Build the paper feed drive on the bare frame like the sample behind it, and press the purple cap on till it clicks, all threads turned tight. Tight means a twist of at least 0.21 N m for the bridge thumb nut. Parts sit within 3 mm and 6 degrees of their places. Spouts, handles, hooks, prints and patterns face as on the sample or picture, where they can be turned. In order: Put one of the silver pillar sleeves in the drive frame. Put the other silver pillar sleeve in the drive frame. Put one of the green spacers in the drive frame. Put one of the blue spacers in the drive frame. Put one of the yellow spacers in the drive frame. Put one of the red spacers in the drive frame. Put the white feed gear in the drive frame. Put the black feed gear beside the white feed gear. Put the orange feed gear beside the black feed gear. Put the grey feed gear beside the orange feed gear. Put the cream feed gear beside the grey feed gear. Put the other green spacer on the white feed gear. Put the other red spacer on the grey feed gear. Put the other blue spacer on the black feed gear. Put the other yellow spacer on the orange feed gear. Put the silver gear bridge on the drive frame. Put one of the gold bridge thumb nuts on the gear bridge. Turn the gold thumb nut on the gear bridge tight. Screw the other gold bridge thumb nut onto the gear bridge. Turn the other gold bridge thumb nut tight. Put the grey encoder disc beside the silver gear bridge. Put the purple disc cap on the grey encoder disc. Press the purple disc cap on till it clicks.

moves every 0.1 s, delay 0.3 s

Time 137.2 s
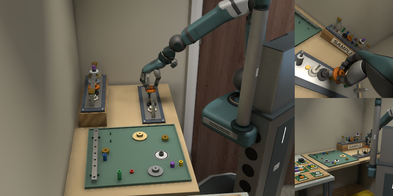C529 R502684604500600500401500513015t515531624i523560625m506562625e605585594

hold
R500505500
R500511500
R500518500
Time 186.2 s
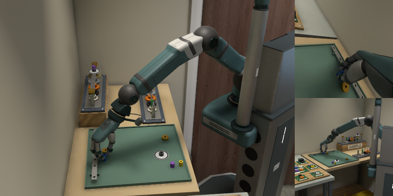C529 R459699502500600500414500449008t515535625i524558626m506559626e552612562

Rt500505499i499501499m500497499
Rt500506499i499501499m500496499
hold
hold
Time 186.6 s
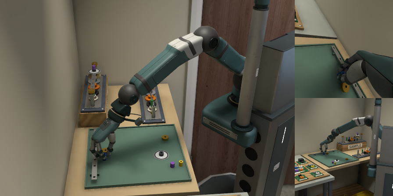C529 R459699502500600500414500449007t515535625i524554626m506560625e552612562

R501490502
R502481505
R507475517500502500500
R513476530500503500500
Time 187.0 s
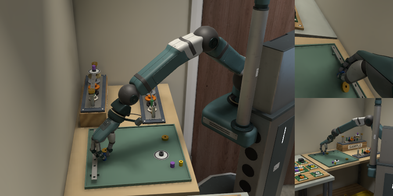C529 R459699502500600500414500449005t516537624i523555625m506560625e552612562

R519482541500505500500
R522488548500506500500
R523492551500506500500
R523492552501507499500i500499500m500496499
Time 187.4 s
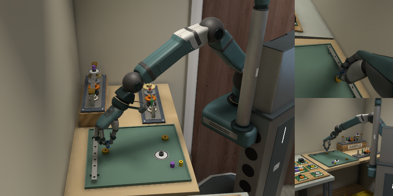C529 R463690511500600500413500452005t516537624i523555625m506560625e557605567

R523492553501507499500t499504499
R523493553501508499500
R523493553500508500500
R523492553500509500500
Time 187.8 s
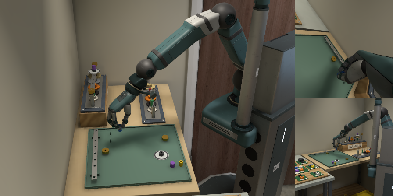C529 R474686532500600500408499460005t516537624i523555625m506559625e569594578

R523492554501509499500
R523492555501510499500
R522493554501511499500
R522493554500511500500
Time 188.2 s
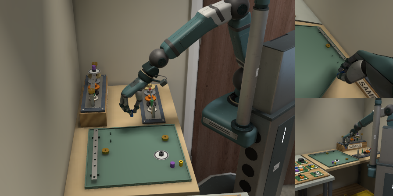C529 R484683554499600499404499472005t516537624i523554625m506559626e583588587

R523492555501512500500
R523492554501512499500
R520494548501512499500
R515497540501510499500
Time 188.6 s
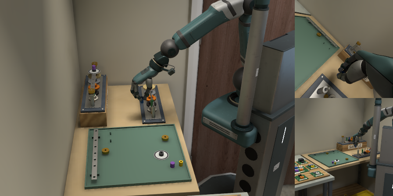C529 R494680576499600499401499488005t516537624i523554625m506559626e597585593

R509504526501506500500
R504510514501503500500
R501508507
hold
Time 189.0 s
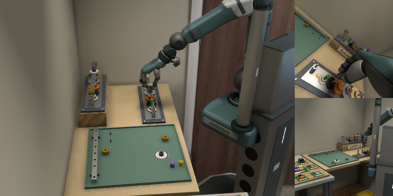C529 R502678593500600500400500503005t516537624i523554625m506559626e609585594

hold
hold
R500502499
R501503499
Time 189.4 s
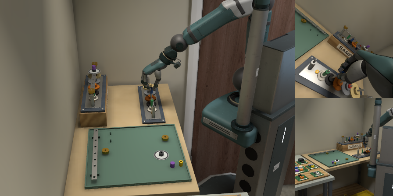C529 R503681595500600500400500504005t516537624i523554625m506559626e609585594

R500504499
R500504499
R500504499
R500504500
hold
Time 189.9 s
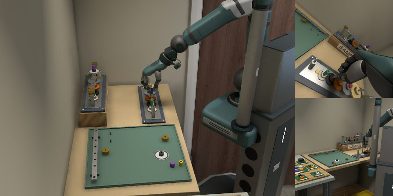C529 R503682595500600500400500504005t516537624i523554625m506559626e608585594

R500501500500500500500
hold
hold
R500508500
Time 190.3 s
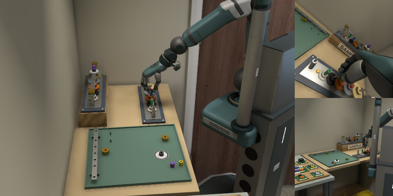C529 R503683595500600500400500504005t516537624i523554625m506559626e607585594

R501516499
R501519499
R500517500t499503499
R500510500t500501500m500499500
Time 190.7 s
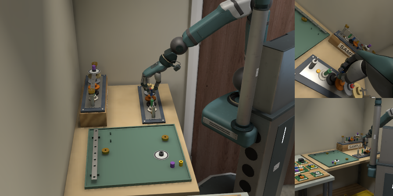C529 R503684595500600500400500504005t516537624i523554625m506559626e606585594

R500504500t500499500i500501500m500501500
Rt500497500i500504500m500504500
Rt500495500i500506500m500506500
Rt500494500i500507501
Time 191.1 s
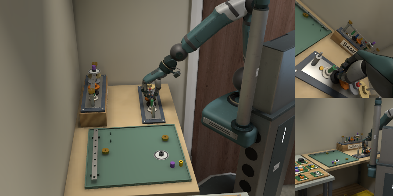C529 R503691595500600500400500504005t516537625i523554625m506559626e602585594

Rt500496500m500501500
hold
Ri501502500
hold
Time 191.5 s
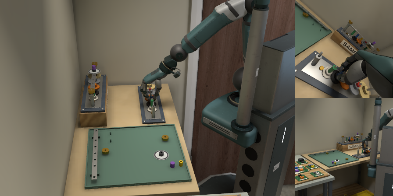C529 R503691595500600500400500504015t516532625i523560625m506565626e602585594

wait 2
R500491500
R500481500
R500471500
R501466497500499500500t500501500i500499500m500499500
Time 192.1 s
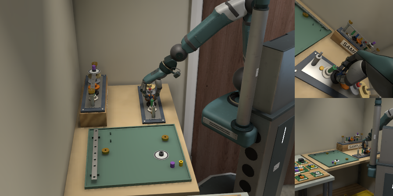C529 R503691595500600500400500504018t516530625i524563626m506564626e602585594

R503472489500497500500t500505499i499497499m500497499
R506483478500494500500t500501500i500499500m500499500
R509496465500490499500t500504499i500498499m500498499
R511504455500487499500t499499500i500501500m501500500
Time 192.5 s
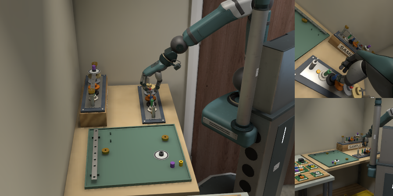C529 R503680594500600500400500504018t516530625i524563626m506564626e609585594

R513507449500486500500t500503499i500499499m500498499
R513507447499485500500t500506498i499497499m500497499
R514508445499485500500t501509497i499496499m499496498
R514508445499484500500m500497499
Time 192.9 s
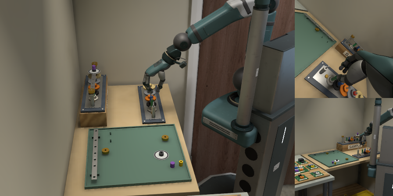C529 R506677581500600501400500490013t516534624i524561625m506562625e613585595

R515508444499484500500t500504499i500498500
R515508444499485500500
R515508444499485500500
R515507444499486500500t499491503i501503501m500503502
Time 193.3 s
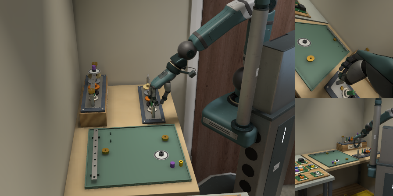C529 R511680560500600501405500469002t516541622i523558624m506558623e612585596

R516507445499486499500
R516508445499486499500
R516508444499487500500
R516508444499488500500
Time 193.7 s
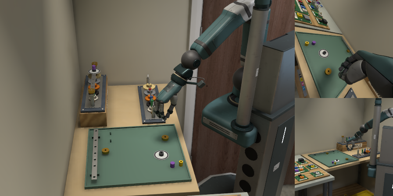C529 R517683538500600501414500449002t516541622i523558624m506558624e605585594

R516508445499488500500
R515509447499489500500
R513512456499491500500
R511516466499494500500
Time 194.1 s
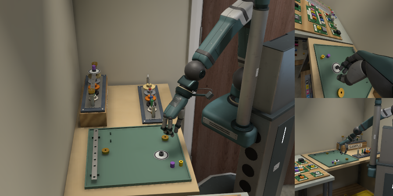C529 R523686516500600501425500433012t515533624i524560625m506560625e597585587

R507518480499497500500
R504517491
R502510497
R501504499500500500500
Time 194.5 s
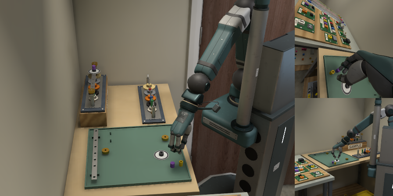C529 R527691498500600500435500424012t515533624i524560625m506560625e590588577

hold
hold
R501505499
R501510499
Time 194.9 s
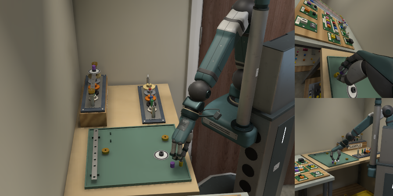C529 R528696495500600500436500423012t515533624i524560625m506560625e588589573

R500512499
R500510500
R501506501
hold
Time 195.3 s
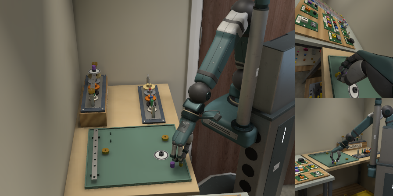C529 R528698495500600500436500423012t515533624i524560625m506560625e587589572

R500500500
Rt500505500i500496500m500495500
hold
Rt500505500i500496500m500495500
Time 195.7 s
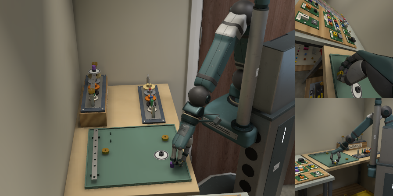C529 R528701495500600500436500423012t515533624i524560625m506560625e586590571

Rt500501499i499500500m500499499
Rt501506498i499499499m500497498
hold
hold
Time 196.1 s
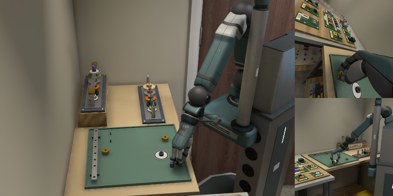C529 R528701495500600500436500423007t515535625i524557625m506558626e586590571

Ri500498500
hold
Rt500505499
hold
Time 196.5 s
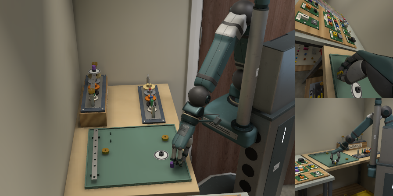C529 R528701495500600500436500423007t515536624i524558625m507558625e586590571

R500498500
R500491503
R498483508500501500500
R495481521500504500500
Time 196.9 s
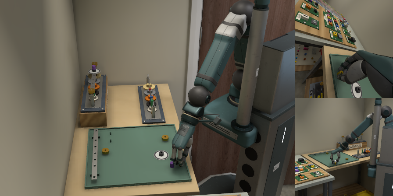C529 R528701495500600500436500423007t515536625i524558625m507558625e586590571

R491482535500507500500
R488485547500510500500
R487487553500511500500
R485489555501512500500
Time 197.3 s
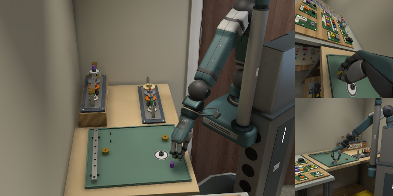C529 R527695499500600500434500425006t515536624i524558625m507558625e589588576

R484489557501513500500
R484489557501514500500
R485489557500515500500
R485489558501515500500
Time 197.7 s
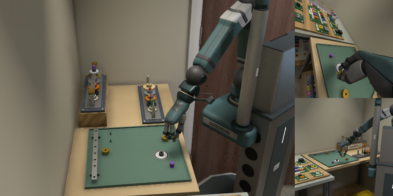C529 R523689520500600500423500436006t515536624i524558625m507558625e597585587

R484489559501515500500
R484489559501516500500
R484489559501516500500
R485489559501516500500
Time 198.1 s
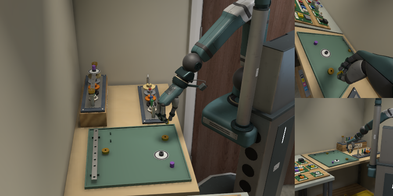C529 R517685543500600499411500454006t515536624i524558625m507558625e607585595

R484488559501517500500
R485488559501517500500
R485489560501516500500
R485489560501516500500
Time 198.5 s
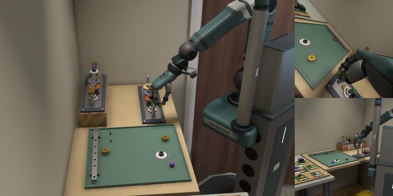C529 R511680566500600500403500476006t515536624i524558625m507558625e613585596

R486492557501515500500
R489502548501512501500
R492513537501509501500
R495519523501505500500
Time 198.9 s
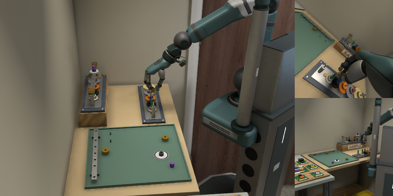C529 R505675589500600499400500499006t515536624i524558625m507558625e614585594

R498518512
R500511505500501500500
R500504502
hold
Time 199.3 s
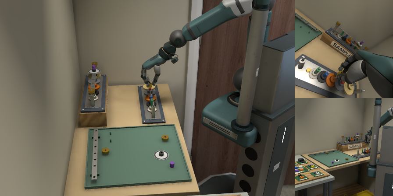C529 R502679603500600500401500513006t515536624i524558625m507558625e608585594

hold
R501501501
R502503501
R501504500
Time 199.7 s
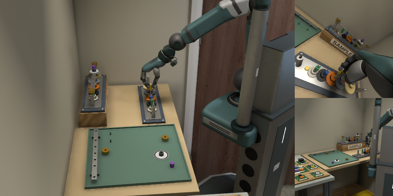C529 R502682604500600500401500514006t515536624i524558625m507558625e606585594

R500504500
R500504500
R500503500
R500502500
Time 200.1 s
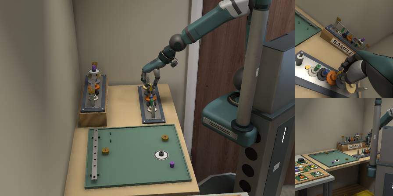C529 R502683605500600500401500514006t515536624i524558625m507558625e606585594

hold
hold
hold
R500506500
